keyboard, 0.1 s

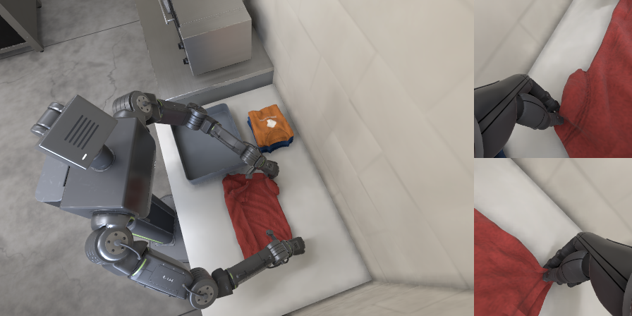R 180 1178 104, 2 100 0, 95 -1 32, 0, tips 12 33 106, 18 44 106, 1 44 106, -11 38 102, -23 40 92. L 98 1173 408, 1 100 0, -98 1 20, 0, tips 12 -31 106, 18 -43 106, 4 -41 106, -11 -38 103, -23 -39 92. Base. Camera 1208, -5 92 40, 100 5 0

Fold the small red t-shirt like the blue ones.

R> r4 l1 L> d1 r6 l1
